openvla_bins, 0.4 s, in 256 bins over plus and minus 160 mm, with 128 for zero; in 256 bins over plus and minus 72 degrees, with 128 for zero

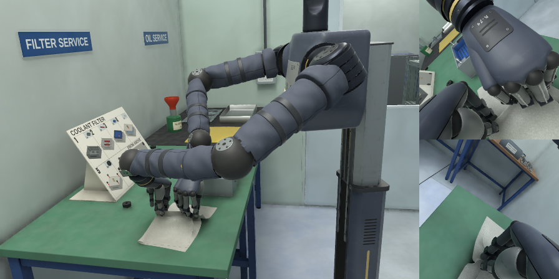R -43 221 1044, 6 96 28, -37 28 -89, 0, tips 14 39 125, 21 51 126, 4 51 126, -12 48 122, -28 49 109. L -141 217 1078, 6 95 29, -36 29 -88, 0, tips 15 -36 126, 19 -51 126, 4 -51 126, -12 -47 122, -27 -49 109. Base. Camera 1396, -6 -96 -28

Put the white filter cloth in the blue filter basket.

127 103 121 128 128 128 0 128 128 128 128 128 128 128 128 128 128 128 128 128 128 128 126 102 120 128 128 128 0 128 128 128 128 128 128 128 128 128 128 128 128 128 128 128 128 128 128
